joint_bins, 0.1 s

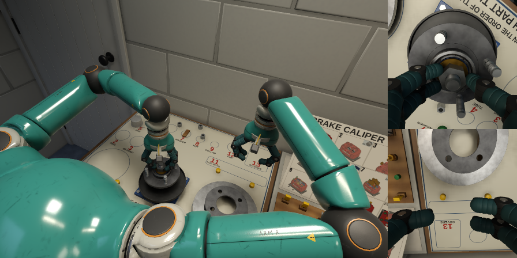R joints 109 99 -55 114 113 -105 -45, 419 -340 210, -1 0 -100, -1 100 0, 37, tips 0 -28 130, 12 26 131, -12 26 131. L joints 125 29 -66 112 -78 96 -129, 325 -72 136, 0 1 -100, -50 87 0, 26, tips 0 24 146, 12 -19 146, -12 -20 146. Torso joints 373. Base. Camera -42 -337 710, 68 29 -67, 43 -90 5

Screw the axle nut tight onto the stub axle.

128 128 128 128 128 128 128 76 128 128 128 128 128 128 128 128 128 131 129 127 128 131 126 163 60 128 128 128 128 128 128 128 128 128 128 128 128 128
